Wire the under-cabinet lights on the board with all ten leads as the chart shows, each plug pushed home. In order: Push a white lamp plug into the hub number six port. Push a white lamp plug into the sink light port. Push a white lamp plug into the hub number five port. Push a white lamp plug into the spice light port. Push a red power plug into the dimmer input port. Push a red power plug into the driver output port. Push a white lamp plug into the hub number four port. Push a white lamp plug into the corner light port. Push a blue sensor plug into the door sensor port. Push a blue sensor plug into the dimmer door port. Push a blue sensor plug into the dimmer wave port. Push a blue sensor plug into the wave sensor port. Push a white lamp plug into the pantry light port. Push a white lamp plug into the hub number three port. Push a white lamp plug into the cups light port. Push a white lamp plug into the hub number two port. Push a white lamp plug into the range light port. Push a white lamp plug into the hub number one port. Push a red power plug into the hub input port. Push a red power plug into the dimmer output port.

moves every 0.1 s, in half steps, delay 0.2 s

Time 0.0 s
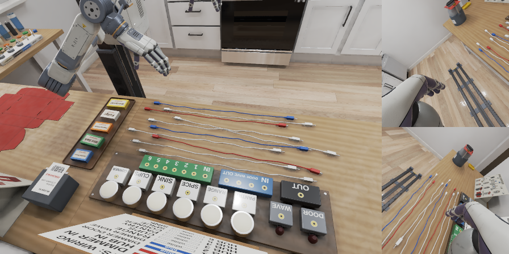C549 R454596403500600500596500472096t515488623i521606624m504606625r487607622l472604602e367600404 L503585485500600500404500528096t515512623i521394624m504394625r487393622l472396602e496553572

hold
Lm500502500
Li498500500m500519499r500511501l500502501
Li496500500m500544485r500542494l502524507
Li495500500m502554462r502563467l506554496
Lm502540457r503550448l507560468
Li498500500m502516470l505537455
Ll501510466
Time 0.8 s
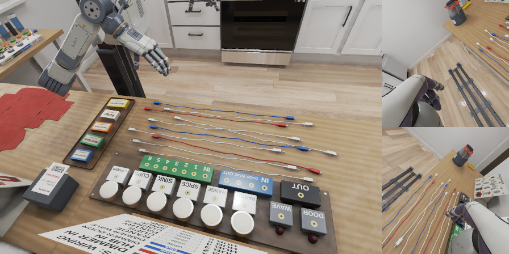C549 R454596403500600500596500472096t515488623i521606624m504606625r487607622l472604602e367600404 L503585485500600500404500528075t515512623i517395624m505448598r489451601l476439605e496553572

Lm500501494l500500486
Lm500500496r500499495l500499494
Rm500498500 Lm500500497
Ri498500500m500481499r500489501l500498501 Lr500500498
Ri496500500m500456485r500458494l502476507 Lr500500499
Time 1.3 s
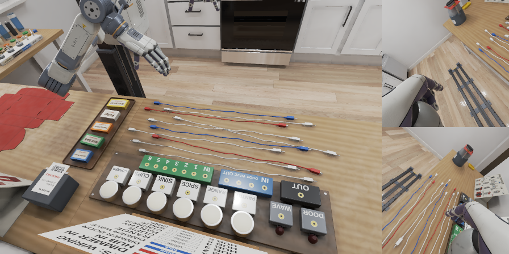C549 R454596403500600500596500472096t515488623i521606624m504606625r487607622l472604602e367600404 L503585485500600500404500528072t515512623i515394624m506456575r490460568l478461561e496553572

Ri495500500m502445462r502437467l506446496
Rm502460457r503451448l507440468
Ri498500500m502484470l505463455
Rm501496488l501490466
Rm500499494l500500486
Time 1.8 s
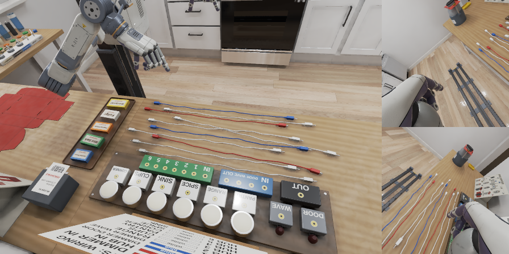C549 R454596403500600500596500472072t515488623i516604624m506545585r490540580l478541585e367600404 L503585485500600500404500528072t515512623i515394624m506456575r490460566l479461560e496553572

Rm500500495r500500495l500501494
B501500498
B504500493
B508500486
B513500479
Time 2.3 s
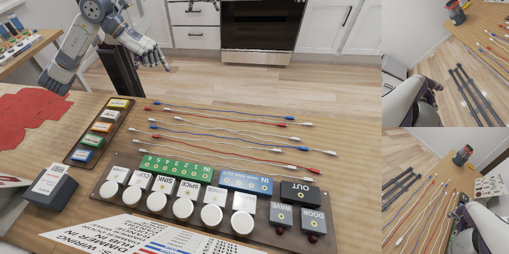C549 R453596403500600500596500471072t515488623i515606624m506544574r490540566l479539560e366600404 L503584484500600500404500529072t515512623i515394624m506456575r490460566l479461560e497553571

B517501471
B522501464
B527502457
B531503451
B535504445
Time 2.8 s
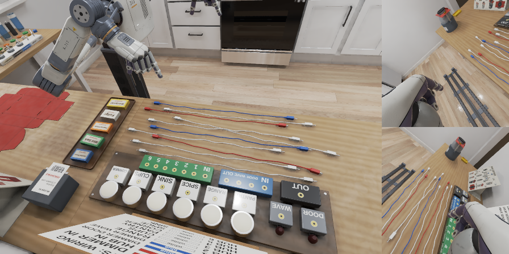C549 R447596394500600500592500461072t515488623i515606624m506544574r490540566l479539560e360600405 L504584469500600500408500539072t515512623i515394624m506456575r490460566l479461560e508553556

B540506439
B545510434
B549513429
B553516425
B556520421
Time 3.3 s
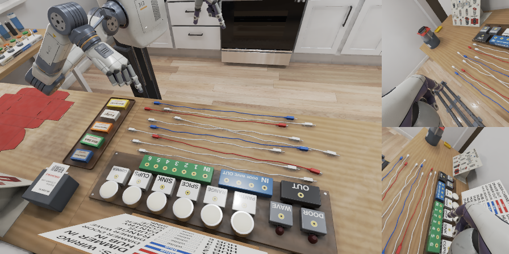C549 R435596381500600500583500443072t515488623i515606624m506544574r490540566l479539560e353600409 L506584444500600500417500556072t515512623i515394624m506456575r490460566l479461560e525553533

B557525418
B558529415
B559533413
B559539411
B557544411
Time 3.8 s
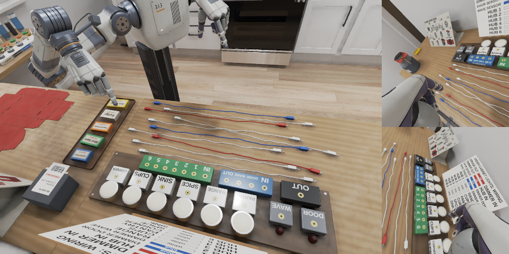C549 R419596373500600500560500420072t515488623i515606624m506544574r490540566l479539560e349600426 L506584410500600500439500580072t515512623i515394624m506456575r490460566l479461560e553553484

B555547410
B552549411
B547552411
B542554414
B537554416
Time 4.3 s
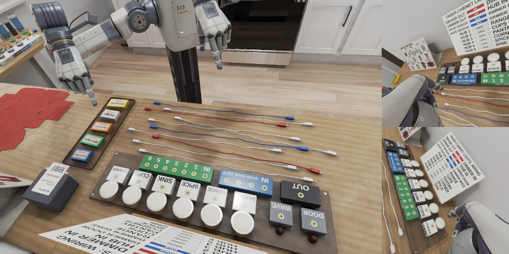C549 R407597380500600500532500405072t515488623i515606624m506544574r490540566l479539560e358600452 L502585387500600500468500595072t515512623i515394624m506456575r490460566l479461560e570553443

B533553419
B527551422
B522550425
B518546430
B515543435
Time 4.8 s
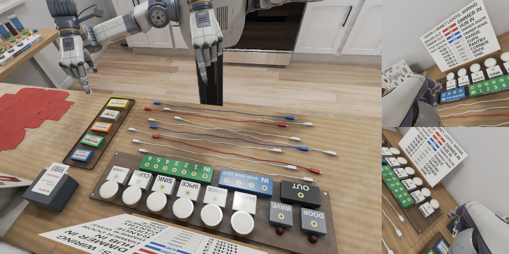C549 R402596397500600500507500400072t515488623i515606624m506544574r490540566l479539560e371600476 L496585379500600500493500600072t515512623i515394624m506456575r490460566l479461560e575553418

B511539441
B507535447
B505529453
B504525460
B503521466
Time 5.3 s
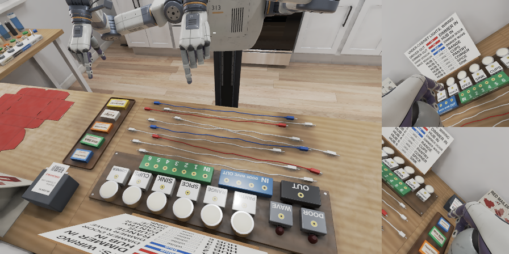C549 R402596419500600500483500401072t515488623i515606624m506544574r490540566l479539560e392600506 L489585380500600500516500599072t515512623i515394624m506456575r490460566l479461560e574553397

B501517473
B500512480
B500507487
hold
hold
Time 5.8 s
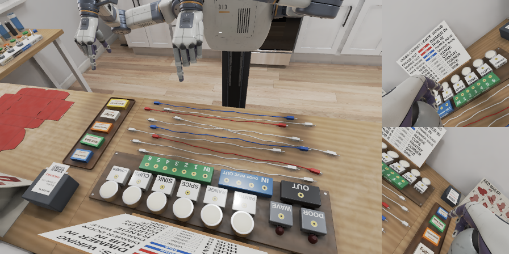C549 R402596428500600500475500403072t515488623i515606624m506544574r490540566l479539560e400600515 L485585383500600500525500597072t515512623i515394624m506456575r490460566l479461560e572553392

hold
hold
hold
hold
R502500498
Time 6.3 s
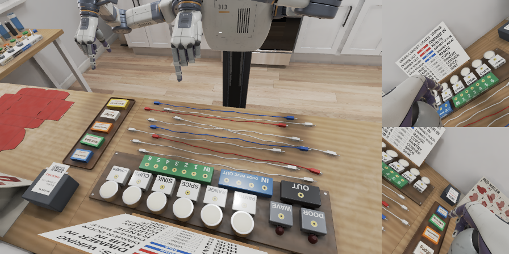C549 R402596429500600500474500403072t515488623i515606624m506544574r490540566l479539560e400600516 L485585383500600500525500597072t515512623i515394624m506456575r490460566l479461560e572553392

R505500493
R515496491500498502500e497492492
R523494486498496502500e497490488
R532492481498494504500e495484486
R538494476498494504500e493478489
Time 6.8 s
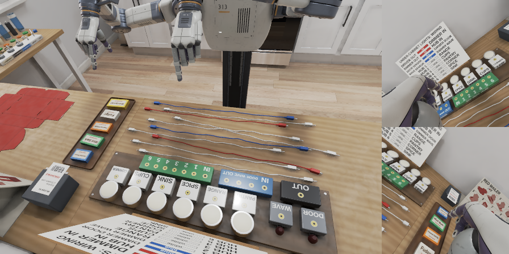C549 R404596428499600500475500403072t515488623i515606624m506544574r490540566l479539560e400598516 L485585383500600500525500597072t515512623i515394624m506456575r490460566l479461560e572553392

R542494476499492506500e493472489
R546494478498494504500e493472493
R549494483498494504500e495468492
R551498487498496504500e496468496
R549502491501496506500e496464496
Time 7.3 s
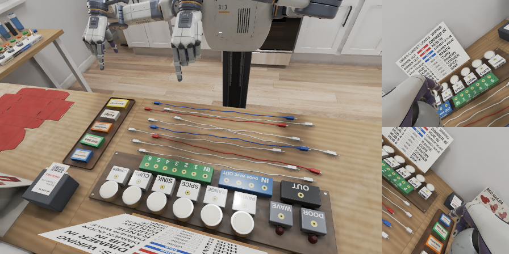C549 R413595423496600499480498402072t515488623i515606624m506544574r490540566l479539560e399593513 L485585383500600500525500597072t515512623i515394624m506456575r490460566l479461560e572553392

R546506496e496462504
R542508502e501464512
R539512506500502500500e504468518
R533516513e504466520
R528518516502504498500e507464528
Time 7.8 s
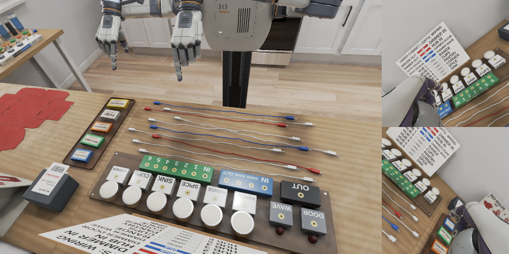C549 R424596422492600499482497402072t515488623i515606624m506544574r490540566l479539560e399583515 L485585383500600500525500597072t515512623i515394624m506456575r490460566l479461560e572553392

R524520520502506496500e509470529
R520518520499508494500e507482528
R518520522499508494500e507494528
R516520521499506494500e507498528
R514522519501506494500e507496528
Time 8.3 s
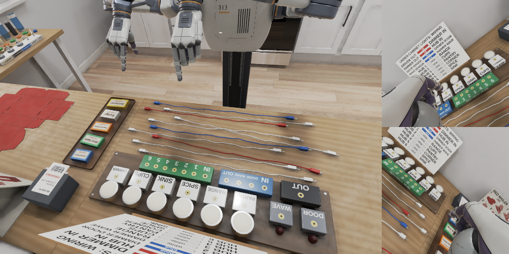C549 R430600426494600500478498403072t515488623i515606624m506544574r490540566l479539560e400577520 L485584383500600500525500597072t515512623i515394624m506456575r490460566l479461560e572553392

R511516515501506494500e506494522
R509512513499506494500e506498520
R507510509e503504514
R503506506500502496500
hold
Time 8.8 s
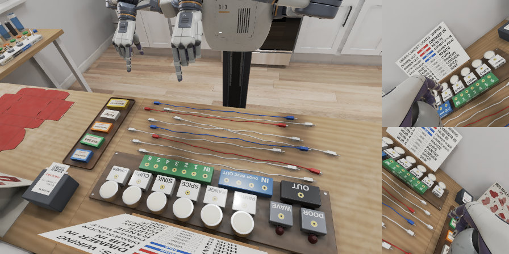C549 R433604430499600500473499404072t515488623i515606624m506544574r490540566l479539560e402577526 L485585383500600500525500597072t515512623i515394624m506456575r490460566l479461560e572553392

hold
R500500500
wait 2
Rt500510502i500490502 L526504500t500490502i500510502
Rt500512501i500489501 L554510499t500488501i500511501
R502500500t500514501i500486501 L588516500t500487501i500514501e589488490
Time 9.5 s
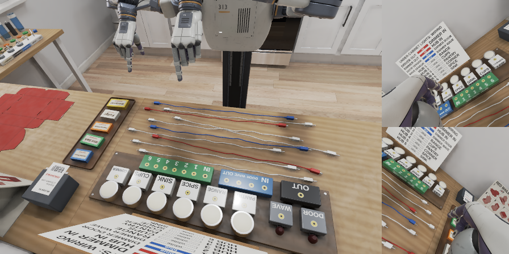C549 R433604431500600500472500404071t515488623i515605624m506544574r490540566l479539560e402577526 L485585383500600500526500597071t515512623i515395624m506456575r490460566l479461560e572553392

Rt500510500i500489500 L606518500t500490500i500511500e610486494
Rt500511500i500488500 L619518501t500489500i500512500e620496495
Rt500511500i500489500 L619520501t500489500i500511500e618518495
Rt500510500i500488500 L618522499t500490500i500512500e619524501
Rt500510500i500488500 L618522499502502498500t500490500i500512500e620524511
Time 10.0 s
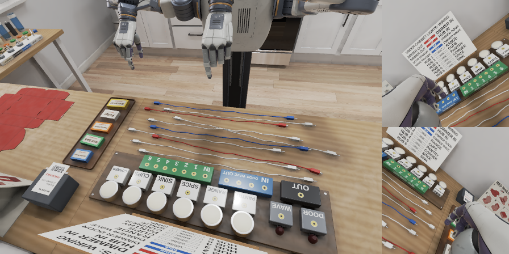C549 R433604431500600500472500404040t515508625i515583625m506544574r490540566l479539560e402577526 L507588383499600500525501597040t515492625i515417625m506456575r490460566l479461560e592552390

Rt500509500i500489500 L618520499t500491500i500511500
Rt500509500i500495500 L619520501t500491500i500505500
R500500500500500502500t500502499i500496499 L618520499t500501500
R500500500t501516496i502482495m500500498r500501498l500500498 L618520499500500500500t501490498i501513497m500500498r500500499l500500499
Rt500504499i500495499m500500501r500501500l500500499 L618520499t500495500i500502500m500500499r500499500
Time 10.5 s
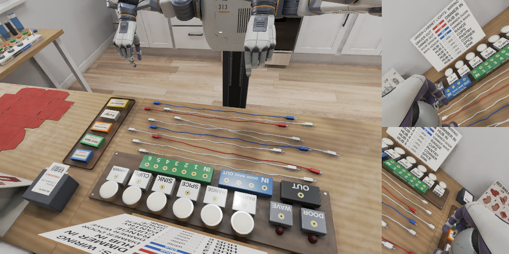C549 R433604431500600500472500404018t515523625i516568625m506544574r490540566l479539560e402577526 L537594384500600500526500596019t515478625i516431626m506456575r490460566l479461560e626560395

Rt501518495i502485495m500500499r500500498l500500498 L619522501t501485497i501512497m500500499r500500499
Rt499496502i498509503m500500501r500500501l500500501 L619522501t499500500i499495501m500500501r500500501
L618520499l501500501
Ri498511503 L618520499500502498500
L618520499
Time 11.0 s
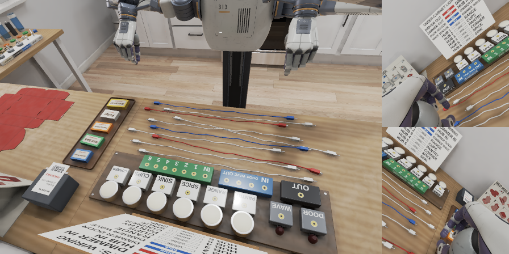C549 R433604431500600500472500404004t515533623i516560624m506544574r490540565l478539559e402577526 L562598384499600500526500596007t516469623i516438624m506456574r490460566l478461559e648569408

L619520501
L615520501
L594516499
L568512500
L536506499
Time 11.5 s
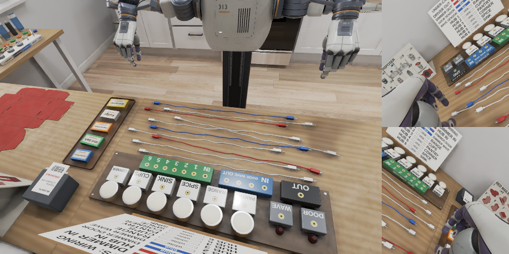C549 R433604431500600500472500404013t515527625i515566625m506544574r490541566l478539560e402577526 L590603384500600500527500596013t515473624i515434625m506456574r490460567l479461560e669579436

L514504499
hold
hold
hold
R500514480500500504500 L492514483500502496500
R498532456503498508500 L484530461497502494500
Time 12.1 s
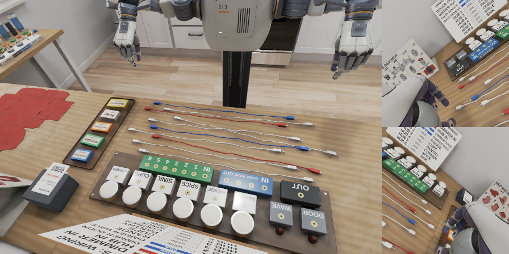C549 R433604431500600500472500404013t515527625i515566625m506544574r490541566l478539560e402577526 L596604384500600500527500596013t515473624i515434625m506456574r490460567l479461560e673582446

R498552430503498512500 L472550438497504488500
R494562412505498514500 L467562423495504486500
R495566406503500516500 L464566419495504484500
R497568406503500516500 L466568419493504485500
R498568408504500518500 L466566419493506485500
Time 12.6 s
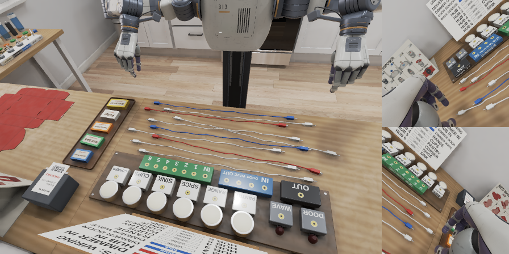C549 R432612420493600502473500404013t515527625i515566625m506544574r490541566l478539560e398584511 L593612374507600498530500596013t515473624i515434625m506456574r490460567l479461560e669581437

R495568406504500518500 L466568417493506485500
R495568404504500518500 L464568417493504485500
R495568404504498518500 L464568417493504485500e447506431
R495568406504498518500 L464568419493506485500e444504435
R496568408504498518500e531536419 L466566417493506485500
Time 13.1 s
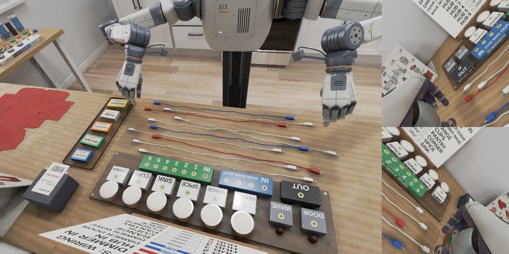C549 R431628398481598505474500404013t515527625i515566625m506544574r490541566l478539560e399599485 L586628355519598493533500594013t515473624i515434625m506456574r490460567l479461560e659584419

R496568408503500516500 L466568419493504485500
R496564408503500516500 L467566421493504485500
R495554422503500514500 L472556434493504487500
R497538444501498510500 L479538452495504490500
R497520472499498506500 L492520475
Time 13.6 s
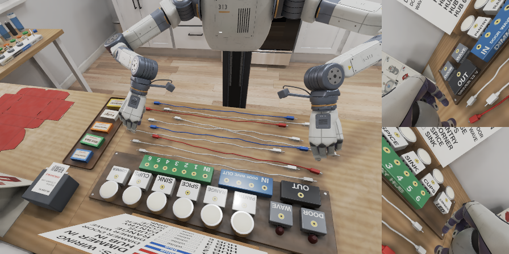C549 R430644376468594509474501403013t515527625i515566625m506544574r490541566l478539560e407609465 L578644336531594488537499593013t515473624i515434625m506456574r490460567l479461560e645588404

hold
hold
L500498500
hold
hold
